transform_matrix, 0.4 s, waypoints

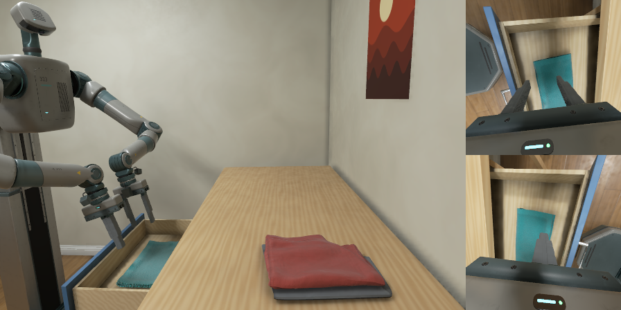R 504 -273 801, 32 1 -95, -95 -2 -32, 0. L 500 -83 803, 26 0 -97, 97 2 26, 70. Base. Camera 1037 -1160 1276, -14 97 -18, 99 13 -4
right matrix: 0.019 -0.948 0.318 0.504 -1.000 -0.019 0.005 -0.273 0.001 -0.318 -0.948 0.801; gripper: 0.000
left matrix: -0.017 0.965 0.261 0.500 1.000 0.018 0.001 -0.083 -0.004 0.260 -0.965 0.803; gripper: 0.070
base: 0.000 0.000 0.000

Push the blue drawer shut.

right matrix: 0.017 -0.697 0.717 0.398 -1.000 -0.013 0.010 -0.230 0.002 -0.717 -0.697 0.825
left matrix: -0.014 0.957 0.291 0.469 1.000 0.013 0.005 0.035 0.001 0.291 -0.957 0.886
